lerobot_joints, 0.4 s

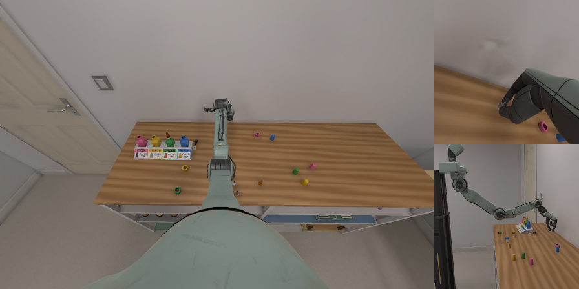R joints -3 45 64 -13 -74 20, 853 13 85, 0 0 -100, 95 -30 0, 1, tips 20 41 148, 22 69 150, 8 54 76, -13 52 67. Torso joints 663. Base. Head 5 50. Camera 107 6 758, 64 5 -77, 8 -100 0
{"j1.pos": -2.9, "j2.pos": 45.3, "j3.pos": 63.8, "j4.pos": -12.8, "j5.pos": -74.1, "j6.pos": 20.1, "grip.pos": 1, "thumb_x.pos": 19.8, "thumb_y.pos": 41.5, "thumb_z.pos": 148.5, "index_x.pos": 22.1, "index_y.pos": 69.0, "index_z.pos": 150.5, "middle_x.pos": 7.9, "middle_y.pos": 53.8, "middle_z.pos": 76.3, "ring_x.pos": -13.5, "ring_y.pos": 52.2, "ring_z.pos": 67.2, "t1.pos": 662.7, "forward.pos": 0.0, "left.pos": 0.0, "turn_left.pos": 0.0, "pan.pos": 4.6, "tilt.pos": 50.4}

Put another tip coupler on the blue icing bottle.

{"j1.pos": -8.9, "j2.pos": 39.8, "j3.pos": 80.2, "j4.pos": -10.8, "j5.pos": -84.6, "j6.pos": 15.5, "grip.pos": 0, "thumb_x.pos": 20.7, "thumb_y.pos": 51.8, "thumb_z.pos": 145.5, "index_x.pos": 23.5, "index_y.pos": 59.0, "index_z.pos": 147.3, "middle_x.pos": 7.8, "middle_y.pos": 53.2, "middle_z.pos": 77.0, "ring_x.pos": -13.5, "ring_y.pos": 52.3, "ring_z.pos": 67.2, "t1.pos": 662.8, "forward.pos": 0.0, "left.pos": 0.0, "turn_left.pos": 0.0, "pan.pos": 4.7, "tilt.pos": 50.4}
